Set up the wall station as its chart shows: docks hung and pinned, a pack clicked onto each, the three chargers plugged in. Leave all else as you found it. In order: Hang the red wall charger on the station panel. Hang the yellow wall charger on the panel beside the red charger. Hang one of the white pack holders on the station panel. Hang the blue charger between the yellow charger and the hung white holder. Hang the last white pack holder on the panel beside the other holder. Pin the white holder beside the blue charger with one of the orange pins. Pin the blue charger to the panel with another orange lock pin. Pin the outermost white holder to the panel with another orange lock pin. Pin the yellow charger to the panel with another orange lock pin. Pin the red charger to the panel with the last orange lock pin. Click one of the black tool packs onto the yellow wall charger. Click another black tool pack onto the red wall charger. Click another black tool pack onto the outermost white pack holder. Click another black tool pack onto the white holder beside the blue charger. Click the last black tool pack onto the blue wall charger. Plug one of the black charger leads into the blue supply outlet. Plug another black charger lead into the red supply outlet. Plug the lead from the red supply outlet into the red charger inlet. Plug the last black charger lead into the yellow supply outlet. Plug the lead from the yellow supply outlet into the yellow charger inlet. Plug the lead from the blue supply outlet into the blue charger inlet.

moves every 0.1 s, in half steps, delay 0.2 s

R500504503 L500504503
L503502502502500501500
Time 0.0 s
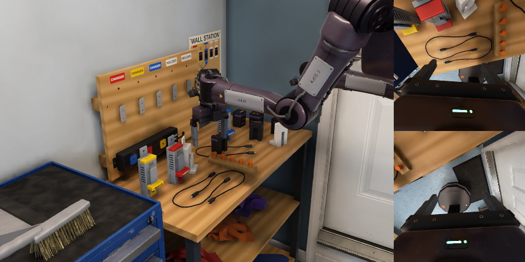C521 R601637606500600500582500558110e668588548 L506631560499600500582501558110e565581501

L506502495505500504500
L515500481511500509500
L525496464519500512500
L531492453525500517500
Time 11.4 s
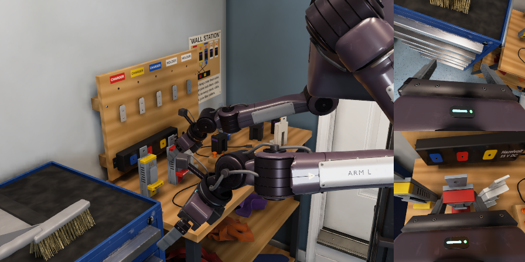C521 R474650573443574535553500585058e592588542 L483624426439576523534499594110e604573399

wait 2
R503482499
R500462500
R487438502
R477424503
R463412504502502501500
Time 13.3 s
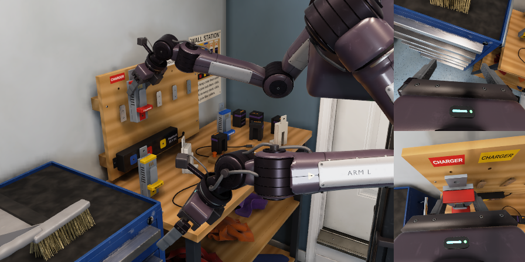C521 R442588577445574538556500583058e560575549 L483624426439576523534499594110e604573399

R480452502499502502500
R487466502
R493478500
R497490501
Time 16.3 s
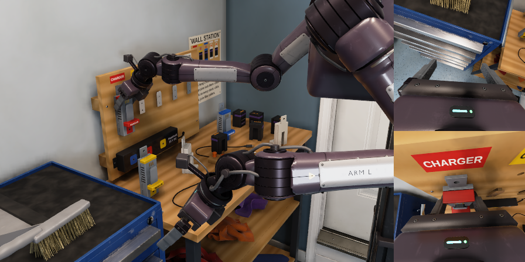C521 R430604581445574538557500582058e550568545 L483624426439576523534499594110e604573399

hold
hold
hold
hold
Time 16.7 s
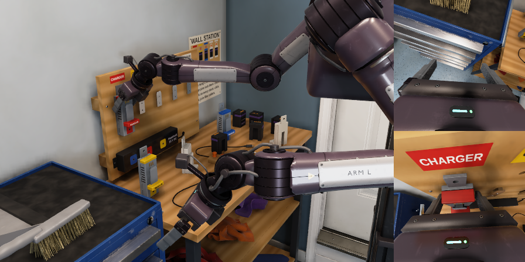C521 R430605581445575538557500582076e550568545 L483624426439576523534499594110e604573399

R504496498
hold
hold
R509490496
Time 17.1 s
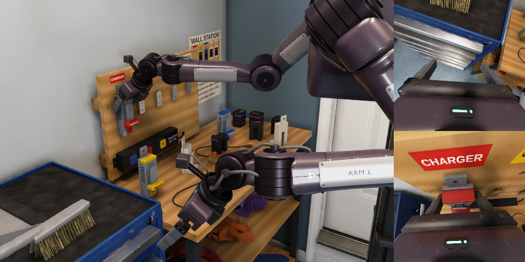C521 R431605581445574538557500582076e550568545 L483624426439576523534499594110e604573399

R518480490
R530470480
R539470469500500500509
R544492461500502500500
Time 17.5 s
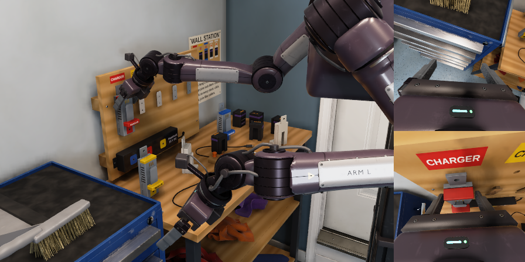C521 R433602579445574538557500582076e552569546 L483624426439576523534499594110e604573399

R545522455
R544548449
R544562445500502500500e540524498
R545570443e540522498
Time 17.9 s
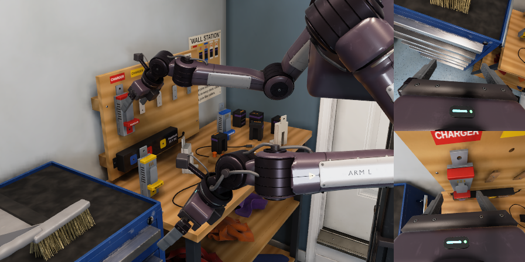C521 R442603570445574538557500582085e559575546 L483624426439576523534499594110e604573399

R545570443
R545568443500502500500
R545568443
R542562448
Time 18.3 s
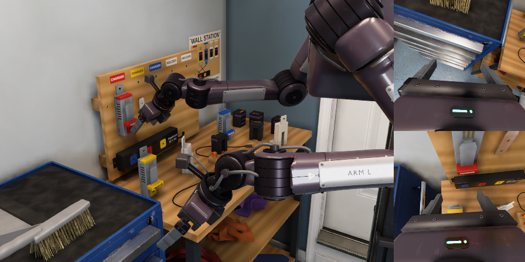C521 R451618557446574539558500581085e569581545 L483624426439576523534499594110e604573399

R536554454
R528544463500502500500
R523534472
R516520481
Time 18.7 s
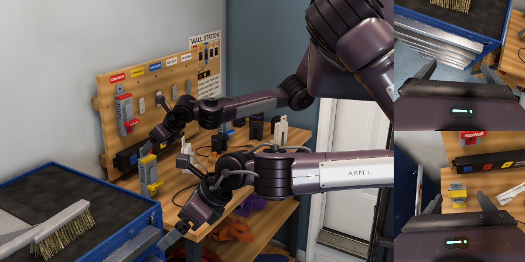C521 R460632546446574540559499581085e575584542 L483624426439576523534499594110e604573399

R511512490
R506506497
hold
hold
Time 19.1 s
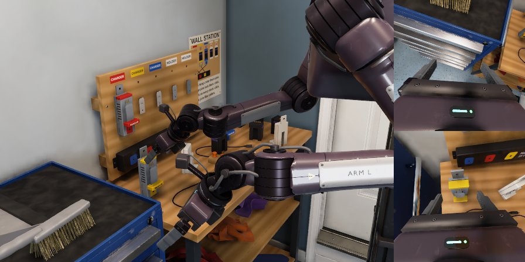C521 R462636543446574540559500580085e576585541 L483624426439576523534499594110e604573399

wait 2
R498504503
R493512508
R484522511
R475532518499500502500
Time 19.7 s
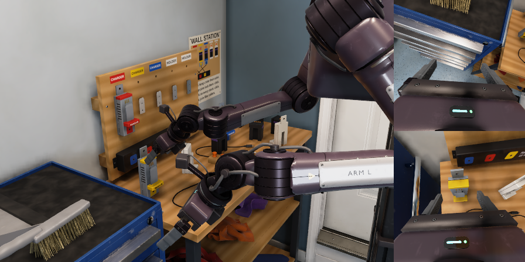C521 R462637543446574540559499580085e576585540 L483624426439576523534499594110e604573399

R474536520
R476534521
R480530518
R485524514
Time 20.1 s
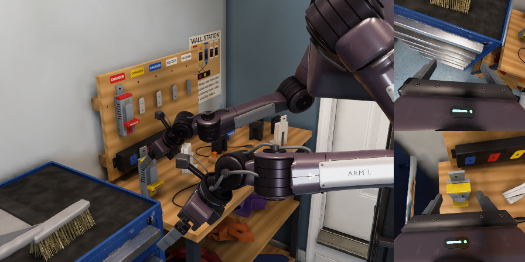C521 R457643547446574540559500580085e572584538 L483624426439576523534499594110e604573399

R490518508
R493510508
hold
hold
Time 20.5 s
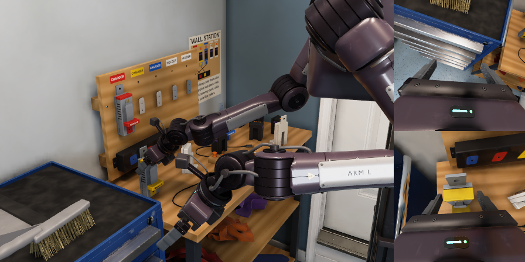C521 R453650550446574540559500580085e567582536 L483624426439576523534499594110e604573399

hold
R504498500500498500460
R503498499500498500460
R502500501500500500460
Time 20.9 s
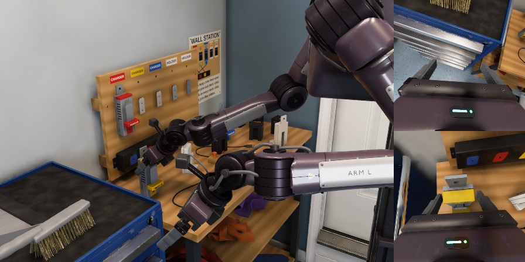C521 R452650550446574540559500580085e566582536 L483624426439576523534499594110e604573399

hold
hold
R502498501500500500460
R503498499500500500460
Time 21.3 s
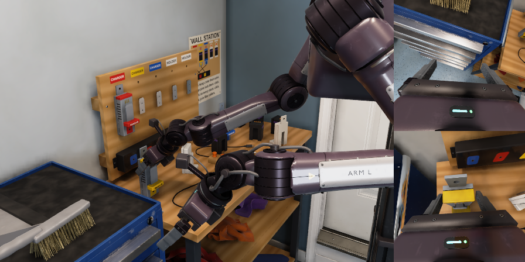C521 R452650550446574539559500581072e566582536 L483624426439576523534499594110e604573399

R504498500500500500490
R503498499500500500490
R502498501500500500490
hold
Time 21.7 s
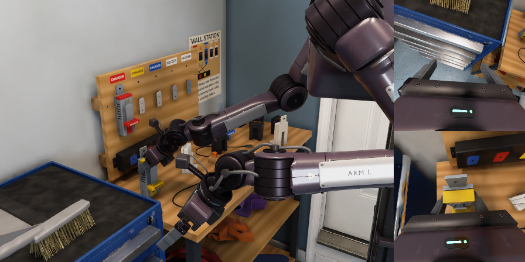C521 R452650550446574539559500581058e567582536 L483624426439576523534499594110e604573399

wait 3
R502480501
R502462504
R505440512
R508426526
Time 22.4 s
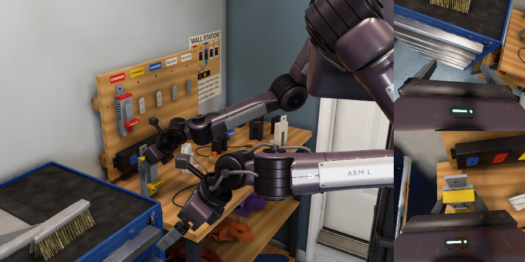C521 R452648550446574539559500581058e567582536 L483624426439576523534499594110e604573399

R509414540e521500540
R512412551
R512410555
R512410555500498500500
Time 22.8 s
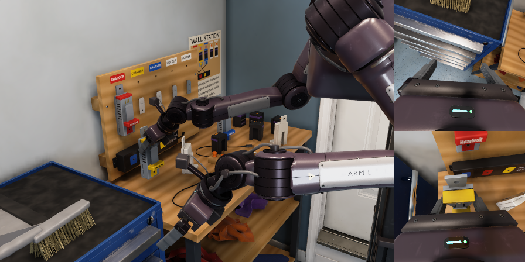C521 R453631557446574539559500581058e571583542 L483624426439576523534499594110e604573399

R511410553
R511410553
R511408553
R509410552
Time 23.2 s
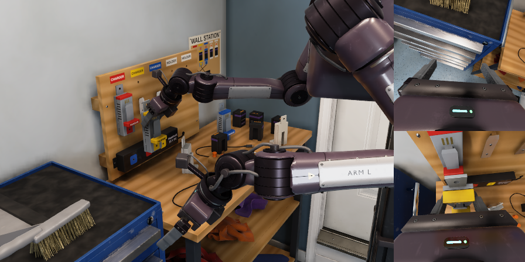C521 R456612569446575539558500582058e575582548 L483624426439576523534499594110e604573399

R506414552
R502416557500498500500
R491420559
R481426561
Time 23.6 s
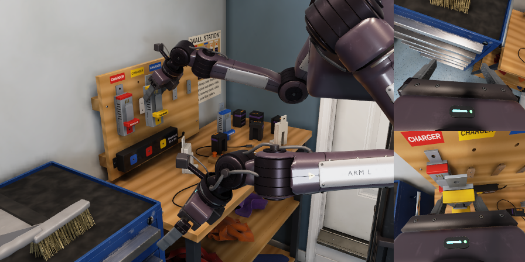C521 R457593581446575539558500582058e573581551 L483624426439576523534499594110e604573399

R473438558
R472448551
R482462538
R491474523
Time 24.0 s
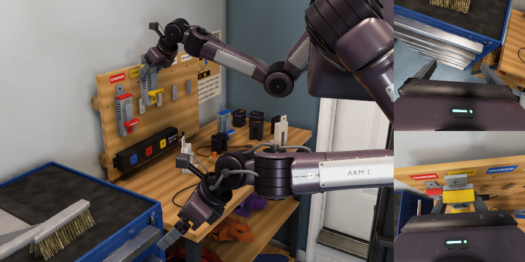C521 R452579594446575538557500582058e563575551 L483624426439576523534499594110e604573399

hold
R502492501
hold
R503498499
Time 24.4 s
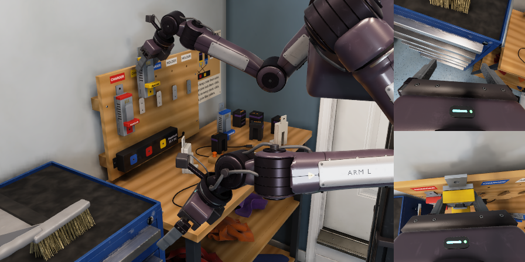C521 R449575598446575538557500582058e558572553 L483624427439576523534499594110e604573399

hold
hold
R496498502
R491500507
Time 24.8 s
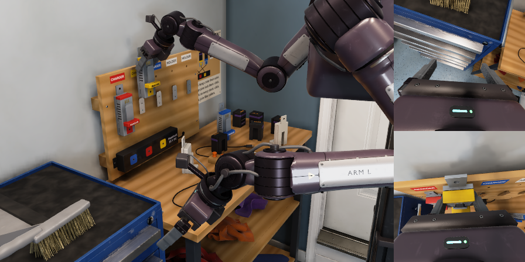C521 R449575598446575538557500582058e558572553 L483624426439576523534499594110e604573399

R485502510
R481504512499498502500
R485510510
R493516505
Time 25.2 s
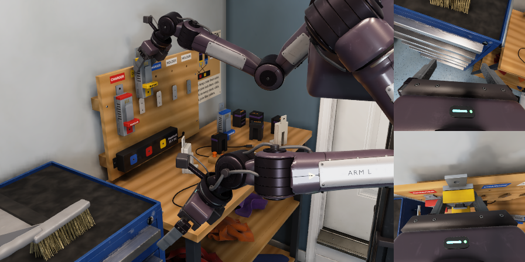C521 R446576600445575538557500582058e556570553 L483624426439576523534499594110e604573399

R500524500
R501538503
R500550500
R500560500
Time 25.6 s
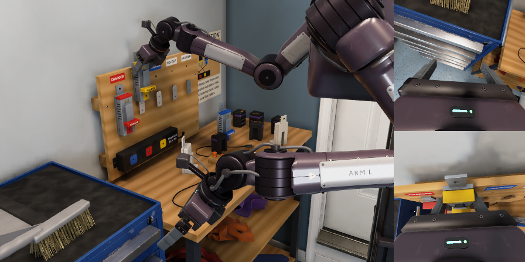C521 R445580601445575537557501582058e555570553 L484624426439576523534499594110e604573399

R500566500
R502566501
R502560501
R502550501
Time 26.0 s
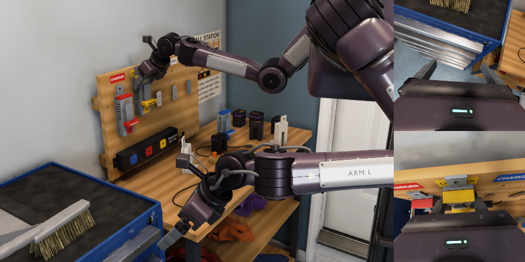C521 R445594601445575538557500582058e558572551 L483624426439576523534499594110e604573399

R502534501
R503520499
R503508499
hold
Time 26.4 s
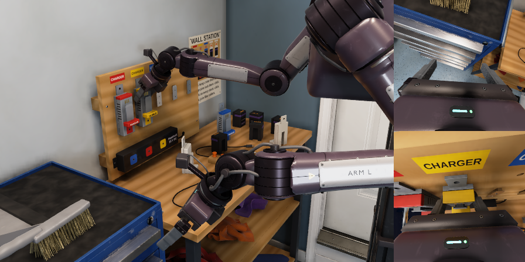C521 R445604601445575537557501582058e559574550 L483624426439576523534499594110e604573399

hold
hold
R500506500500500500518
hold
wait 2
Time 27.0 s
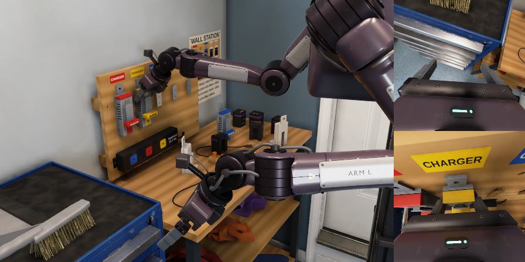C521 R445604601445575538557500582058e559574550 L483624426439576523534499594110e604573399

hold
R503498499
hold
hold
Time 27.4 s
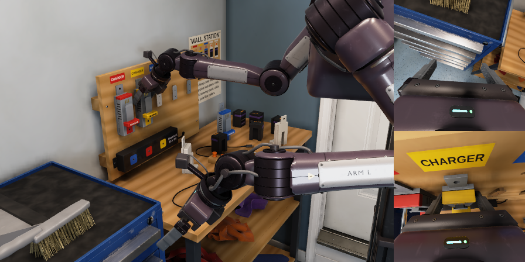C521 R444605602445575537557500582076e559574550 L483624427439576523534499594110e604573399

hold
hold
hold
R507490495
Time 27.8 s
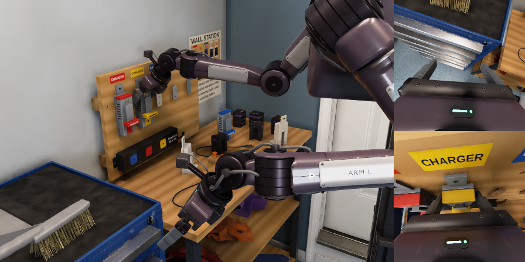C521 R445605601445575537557500582076e560574550 L483623426439576523534499594110e604573399

R518478490
R531470483
R543470479500498500509
R552492479500494500500
